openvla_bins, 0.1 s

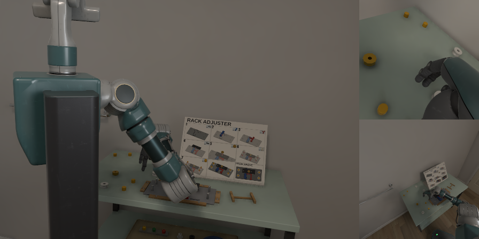R -169 207 1389, -28 94 18, -18 -24 96, 67, tips 15 5 125, 23 87 125, 6 88 126, -10 40 66, -21 40 58. Base. Camera 1478, 7 -97 -23

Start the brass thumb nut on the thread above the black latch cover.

107 126 135 132 121 118 179 128 128 128 128 128 128 128 128 128 128 128 128 128 127 128 128 128 128
